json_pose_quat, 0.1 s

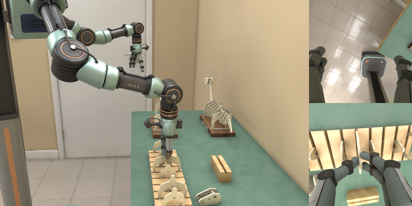R 377 -554 95, 5 11 -99, 41 90 12, 1, tips 0 -11 145, 12 7 147, -12 7 147. L 642 252 242, 0 0 -100, 0 -100 0, 126, tips 0 75 145, 12 -74 147, -12 -74 147. Base. Camera -98 -1324 568, 46 83 -30, 88 -48 1
{"right": {"position": [0.377, -0.554, 0.095], "rotation": [0.012, 0.213, 0.975, 0.061], "gripper": 0.001, "thumb": [0.000, -0.011, 0.145], "index": [0.012, 0.007, 0.147], "middle": [-0.012, 0.007, 0.147]}, "left": {"position": [0.642, 0.252, 0.242], "rotation": [0.001, -1.000, 0.000, 0.001], "gripper": 0.126, "thumb": [0.000, 0.075, 0.145], "index": [0.012, -0.074, 0.147], "middle": [-0.012, -0.074, 0.147]}, "base": [0.000, 0.000, 0.000]}

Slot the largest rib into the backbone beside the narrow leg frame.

{"right": {"position": [0.379, -0.552, 0.111], "gripper": 0.000, "thumb": [0.000, 0.009, 0.135], "index": [0.012, -0.008, 0.139], "middle": [-0.012, -0.006, 0.140]}, "left": {"position": [0.643, 0.252, 0.242]}}
